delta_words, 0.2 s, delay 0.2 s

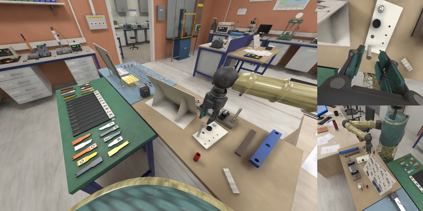R 263 424 391, 0 100 0, 54 0 -84, 37. Base. Camera 612, 0 65 76, 100 0 0

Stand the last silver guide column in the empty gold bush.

R left 11 down 45 near 6 tipaway 0 close 10 B500500500
